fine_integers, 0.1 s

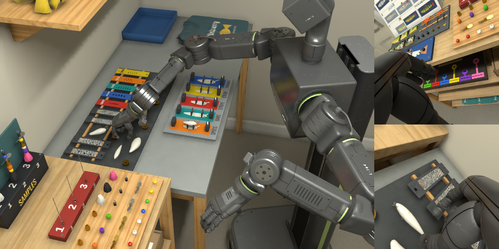R 660 -126 907, 2 0 -100, 99 -13 2, 16, tips 12 19 104, 13 60 105, 5 36 62, -8 34 55, -18 34 49. L 381 390 1072, 0 0 -100, -99 -17 0, 81, tips 13 10 103, 18 -89 104, 3 -90 105, -11 -90 102, -24 -88 86. Base. Camera 519 1006 1963, -7 -74 -67, -99 11 -2
65968,-12557,90667,23522,20648,221,1638,1230,1902,10446,1260,5978,10542,544,3622,6189,-841,3375,5522,-1845,3352,4940,38120,39034,107231,-24030,20215,50,8060,1268,1035,10330,1773,-8903,10426,334,-8953,10525,-1053,-9011,10210,-2365,-8788,8574,0,0,0

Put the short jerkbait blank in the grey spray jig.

68864,-11410,88184,24907,18620,263,1627,1222,1921,10444,1249,5945,10540,538,3655,6173,-840,3351,5557,-1835,3365,4891,38113,39068,107200,-24023,20215,48,8060,1268,1035,10330,1773,-8903,10426,334,-8953,10525,-1053,-9011,10210,-2365,-8788,8574,-1,-2,-1
